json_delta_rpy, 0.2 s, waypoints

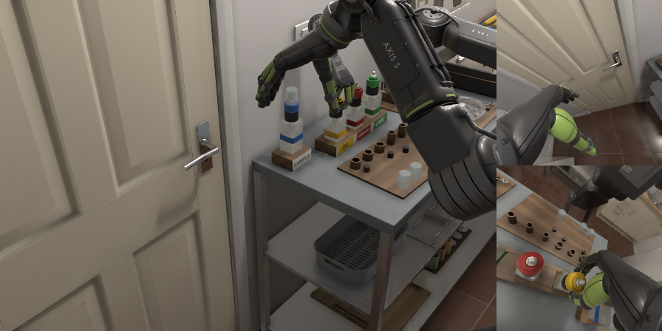R 565 -249 158, 18 -10 -98, -86 46 -20, 35, tips 14 21 124, 24 72 126, 6 71 125, -10 42 56, -22 42 51. L 463 339 442, 0 0 -100, -100 0 0, 96, tips 15 12 123, 21 -106 124, 4 -106 125, -13 -107 122, -28 -104 102. Base. Camera 190 1091 831, 38 -75 -54, -90 -42 -4

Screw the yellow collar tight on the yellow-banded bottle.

{"right": {"position": {"x": -0.6, "y": -1.4, "z": 0.1}, "rotation": {"roll": -0.1, "pitch": 0.1, "yaw": -26.5}, "grip": 0.21, "thumb": {"thumb_x": 2.8, "thumb_y": 21.7, "thumb_z": -5.0}, "index": {"index_x": -1.5, "index_y": -12.3, "index_z": -2.9}, "middle": {"middle_x": -0.2, "middle_y": -9.0, "middle_z": -3.0}, "ring": {"ring_x": -0.2, "ring_y": -0.2, "ring_z": 0.1}, "little": {"little_x": 0.4, "little_y": 0.0, "little_z": -0.1}}, "left": {"position": {"x": -0.2, "y": -0.6, "z": 0.2}}, "base": {"forward": 0.1, "left": 0.0, "turn_left": 0.0}}
